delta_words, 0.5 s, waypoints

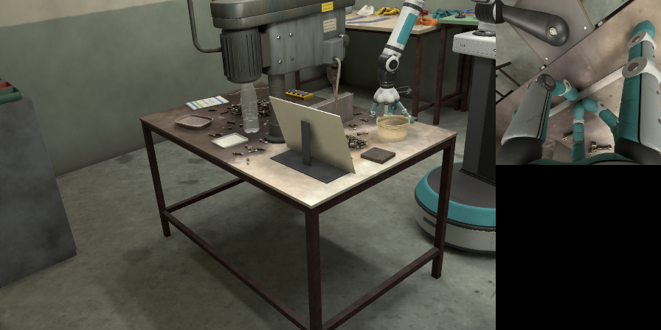R 539 727 1901, 0 100 0, -78 0 -62, 11, tips 0 -13 133, 106 -35 135, 7 11 132, -8 11 132, -104 -34 136. Base. Camera 728, -4 42 91, 100 9 0

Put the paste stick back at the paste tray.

R right 1 up 7 near 1 tipaway 0 close 11t500504498i497501502m501497499r499497499l503501502 B501500500
